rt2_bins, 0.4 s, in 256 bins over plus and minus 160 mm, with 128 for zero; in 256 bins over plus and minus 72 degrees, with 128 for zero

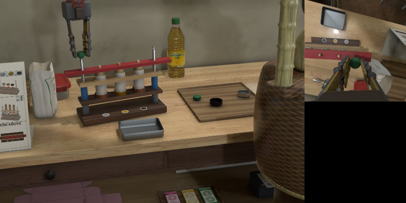R 662 521 274, -1 -1 -100, 2 100 -1, 32. Camera -885 1020 742, 82 -42 -39, -46 -89 -3

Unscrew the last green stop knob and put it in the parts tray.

0 128 128 133 128 128 128 213
